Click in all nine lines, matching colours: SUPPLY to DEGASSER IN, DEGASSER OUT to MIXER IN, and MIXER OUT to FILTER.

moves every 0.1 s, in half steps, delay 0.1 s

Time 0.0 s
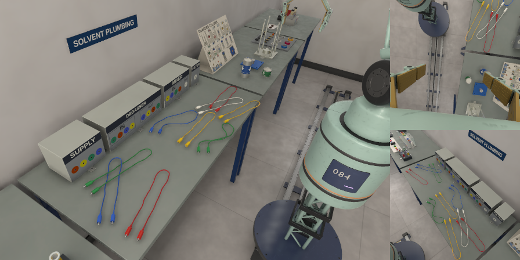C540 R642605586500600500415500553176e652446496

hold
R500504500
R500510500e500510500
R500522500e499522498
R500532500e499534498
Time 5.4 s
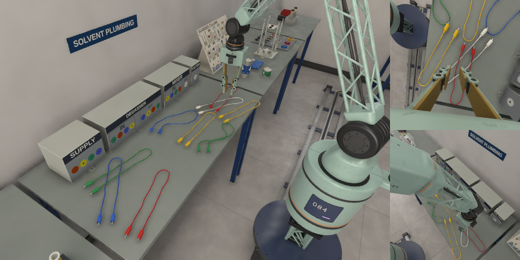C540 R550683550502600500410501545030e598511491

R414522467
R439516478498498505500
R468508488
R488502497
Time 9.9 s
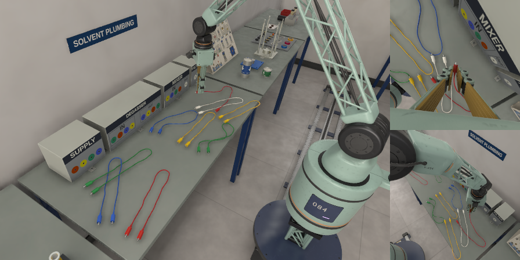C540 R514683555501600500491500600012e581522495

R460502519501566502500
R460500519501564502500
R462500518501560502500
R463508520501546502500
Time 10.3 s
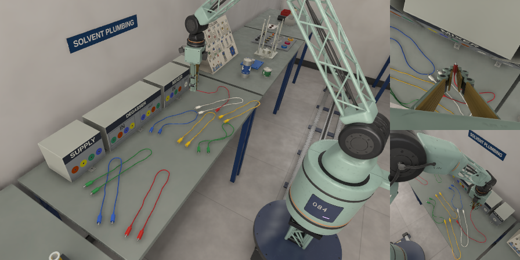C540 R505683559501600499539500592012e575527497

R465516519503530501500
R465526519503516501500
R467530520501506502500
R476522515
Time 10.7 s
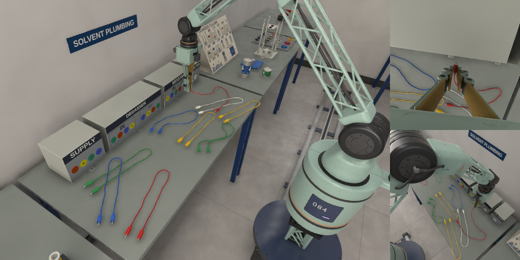C540 R497688563502600499553500585012e569535501

R488512508502500504500
R495502503
hold
R498502501
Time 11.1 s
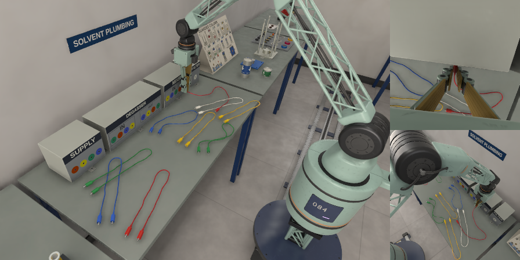C540 R496689564500600500553500585012e568536502

hold
hold
hold
R499498503
R496498506
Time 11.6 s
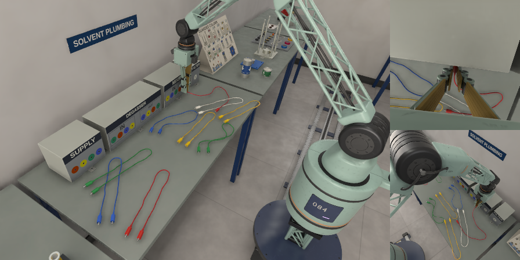C540 R495689565500600500553500585012e568536502

R493500508
R490502507
R488500508
R486498509
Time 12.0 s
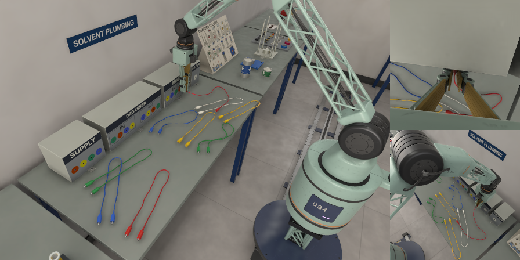C540 R494690566501600500553500585012e567538503

R483500510
R481500511
R483500510
hold
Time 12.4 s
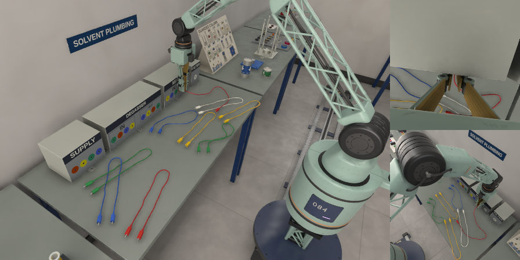C540 R492689567502600499553500585012e565540504

R490500507
hold
hold
R496500502
R502500499
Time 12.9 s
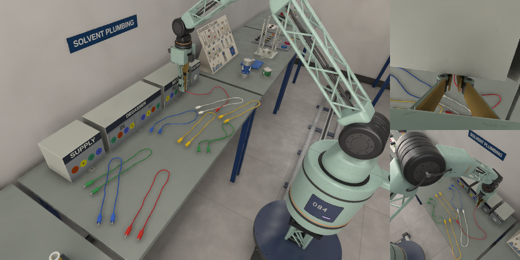C540 R492690567501600499553500585012e566539504

R504498498
R502498499
hold
hold
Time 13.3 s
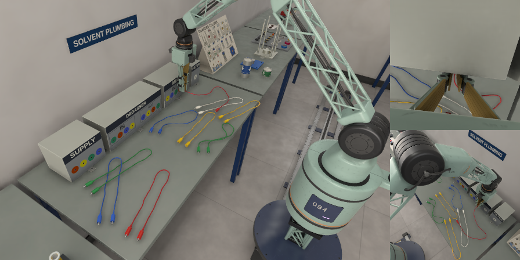C540 R492690567500600500553500585012e567539503

R502498499500500500517
hold
hold
hold
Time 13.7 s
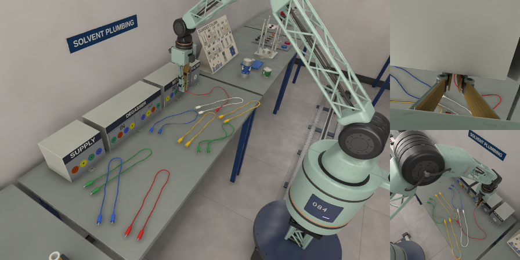C540 R492689567500600500553500585025e567538503

hold
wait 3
R505498496
R514492491
R529482482
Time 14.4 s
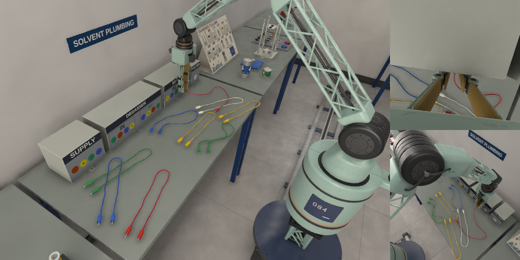C540 R493689566500600500553500585029e568537503

R541474474500496500500
R545474468500486500500
R542482463499476498500
R534494460499458498500
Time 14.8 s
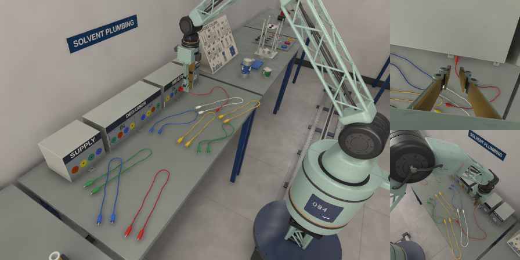C540 R502684560499600501546500589029e575528497

R527504459499442498500
R523508459499436498500
R523510459498432496500
R523508459498432496500
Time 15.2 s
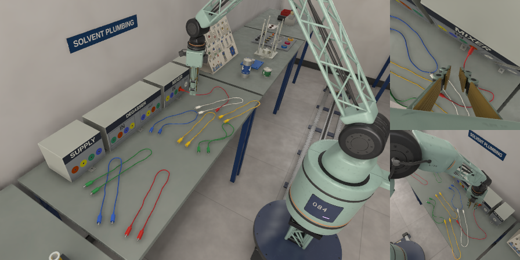C540 R508685551499600501503499600029e578523492

R521508459499434498500
R518510463499440498500
R516508468497452499500
R510504480497468499500
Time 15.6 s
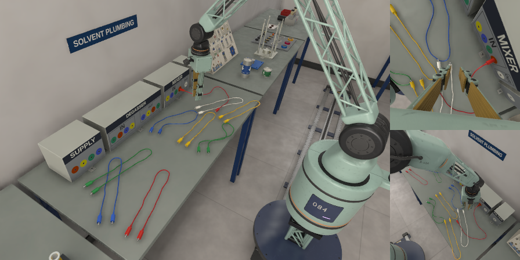C540 R512687543500600501456499590029e579520488

R506500493499484498500
R501502497
hold
R502500499498500501500
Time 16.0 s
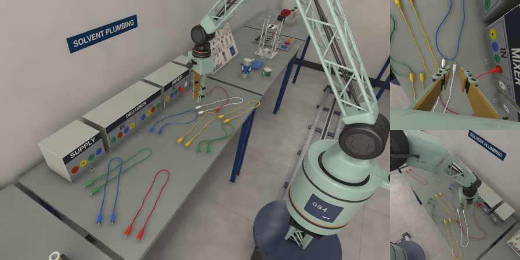C540 R513687541500600501446499584029e579520488

hold
hold
hold
R503510501
